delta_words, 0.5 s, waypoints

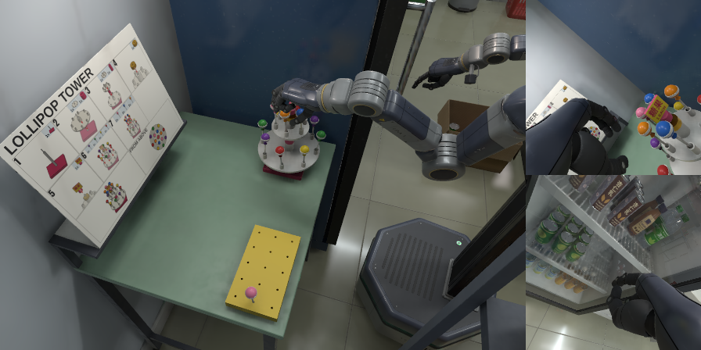R 581 797 1022, 11 98 17, -85 0 53, 0, tips 33 78 95, 29 110 122, 6 40 64, -10 37 59, -22 38 55. L 50 590 668, -39 91 14, 65 38 -66, 34, tips 15 -22 124, 24 -71 126, 7 -71 126, -10 -40 66, -21 -39 60. Base. Camera 1652, -1 78 63, 100 1 0

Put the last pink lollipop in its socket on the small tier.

R right 0t500500500i499499500m500500500r500500500l500500500 L left 48 down 38 near 185 tipaway 1 ccw 12 tipleft 4 open 1t500500500i500500500m500500500r500500500l500500499 B500500500
